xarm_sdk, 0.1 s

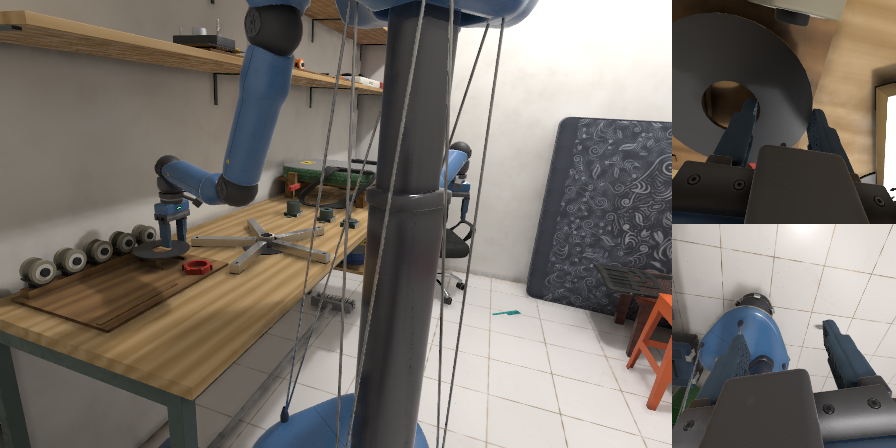R 200 -522 128, 0 0 -100, -57 -82 0, 76. L 509 351 62, 0 0 -100, 59 -81 0, 53. Base. Camera -716 576 483, 80 -53 -29, -54 -84 5
right.set_servo_cartesian([199.9, -522.1, 127.6, 180.0, 0.1, -34.4])
right.set_gripper_position(688)
left.set_servo_cartesian([509.3, 350.6, 61.6, 180.0, -0.3, 35.9])
left.set_gripper_position(480)
base.move(0.0, 0.0, 0.0)

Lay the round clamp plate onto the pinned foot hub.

right.set_servo_cartesian([199.2, -522.8, 127.4, 180.1, 0.1, -34.4])
left.set_servo_cartesian([509.0, 349.3, 108.3, 180.4, -0.4, 35.8])
left.set_gripper_position(391)
